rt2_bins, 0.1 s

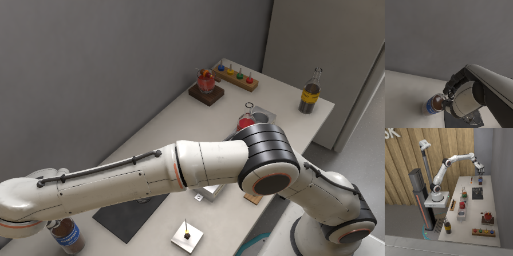R 635 422 190, 0 0 -100, 89 -46 0, 17, tips 21 47 176, 33 85 178, 8 86 178, -14 57 86, -30 56 77. Base. Camera 118 483 916, 42 -52 -74, -79 -61 -3

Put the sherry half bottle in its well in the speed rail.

0 128 125 141 128 128 128 252 128 130 127 128 128 128 128 128 128 128 128 127 128 128 127 128 128 128
